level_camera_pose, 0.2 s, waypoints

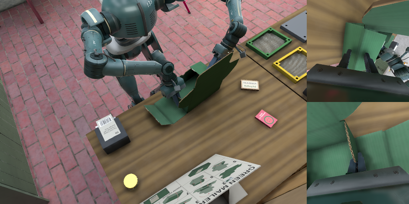R 36 933 583, 26 90 -34, -81 1 -59, 3. L 207 863 731, -52 76 -39, -60 -65 -47, 40. Base. Camera 957, -8 84 54, 100 9 0
R509733396526590466419501441003 L552716433448576461440435453040 B500500500

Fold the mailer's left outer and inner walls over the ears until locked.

R509735396525590465418500442000 L548716430454582466435443450040
